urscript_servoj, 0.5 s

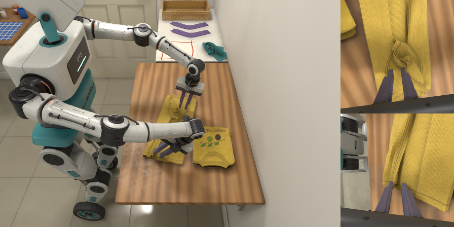R joints 84 17 -111 43 -58 100 -57, 467 -183 35, -57 9 -82, 81 -13 -58, 23. L joints 86 6 -105 40 104 -87 -65, 564 116 38, -19 3 -98, -97 15 19, 20. Torso joints 359. Base. Camera 563 -787 956, -5 68 -74, 100 7 0
servoj([1.4625, 0.2884, -1.9348, 0.7579, -1.0122, 1.7412, -0.9983]) # right
rq_move(209) # right
servoj([1.5002, 0.1071, -1.8334, 0.7066, 1.8150, -1.5177, -1.1423]) # left
rq_move(215) # left
set_torso([0.359])
set_base([0.000, 0.000, 0.0000])

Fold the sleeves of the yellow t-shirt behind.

servoj([1.5840, 0.4356, -1.9434, 1.1065, -1.1142, 1.5350, -0.8295]) # right
rq_move(203) # right
servoj([1.5427, 0.1732, -1.8238, 0.8382, 1.7757, -1.4491, -1.0773]) # left
rq_move(199) # left
